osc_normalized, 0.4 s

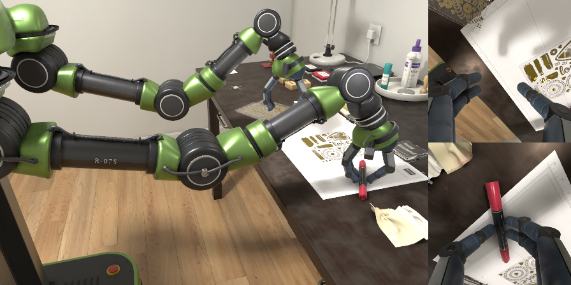R 829 -236 780, 2 9 -100, -80 60 4, 14, tips 0 -15 143, 12 17 145, -12 17 145. L 744 48 855, -9 -5 -99, 78 -62 -4, 55, tips 0 37 145, 12 -35 146, -12 -35 146. Camera 354 -815 1252, 18 86 -48, 97 -22 -4

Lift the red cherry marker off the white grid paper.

[-0.084, 0.003, -0.012, -0.050, 0.025, 0.055, 0.60, 0.000, -0.032, 0.009, 0.000, 0.021, 0.006, 0.000, 0.017, 0.007, 0.000, 0.000, 0.000, 0.000, 0.000, 0.000, 0.11, 0.000, 0.000, 0.000, 0.000, 0.000, 0.000, 0.000, 0.000, 0.000]
